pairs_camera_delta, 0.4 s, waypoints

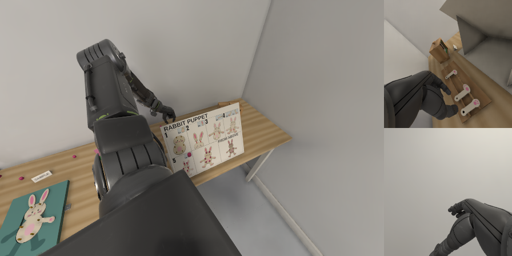R 561 112 60, 27 -53 80, 96 16 -22, 81, tips 13 -10 103, 18 89 104, 3 90 105, -11 90 102, -24 88 86. L -130 -40 793, 3 73 68, -88 34 -33, 14, tips 13 -21 104, 13 -58 106, 5 -36 62, -8 -34 55, -18 -33 50. Base. Head 56 46. Camera 669, 0 -69 -72

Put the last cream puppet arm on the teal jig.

R: position x=-1 y=-1 z=+0 | L: position x=+8 y=+74 z=+78 rotation rx=+0.5 ry=+0.4 rz=+0.5 grip=-1 thumb thumb_x=+0 thumb_y=+0 thumb_z=+0 index index_x=+0 index_y=-1 index_z=+0 middle middle_x=+0 middle_y=+0 middle_z=+0 ring ring_x=+0 ring_y=+0 ring_z=+0 little little_x=+0 little_y=+0 little_z=+0 | base forward=+0 left=+0 turn_left=+0.0 | head pan=-0.1 tilt=+0.0
